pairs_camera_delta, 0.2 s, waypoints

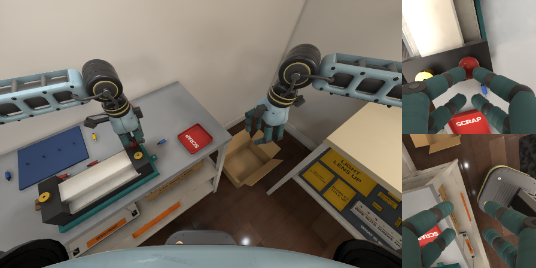R 173 -1 503, -10 60 79, 34 77 -54, 34, tips 19 -25 131, 19 25 131, -19 25 131, -19 -25 130. L -209 14 529, -1 57 82, -34 -77 53, 7, tips 19 12 131, 19 -12 131, -19 -11 131, -19 11 131. Base. Head 0 55. Camera 1364, 0 -57 -82

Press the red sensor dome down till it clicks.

R: position x=+0 y=-1 z=+1 rotation rx=-0.1 ry=+0.1 rz=+0.0 grip=-1 thumb thumb_x=+0 thumb_y=+0 thumb_z=+0 index index_x=+0 index_y=+0 index_z=+0 middle middle_x=+0 middle_y=+0 middle_z=+0 ring ring_x=+0 ring_y=+0 ring_z=+0 | L: position x=-1 y=+1 z=+2 rotation rx=-0.1 ry=+0.7 rz=-0.5 grip=-2 thumb thumb_x=-1 thumb_y=+0 thumb_z=+1 index index_x=+0 index_y=+1 index_z=+1 middle middle_x=+0 middle_y=+0 middle_z=+0 ring ring_x=+0 ring_y=+0 ring_z=+0 | base forward=+0 left=+0 turn_left=+0.0
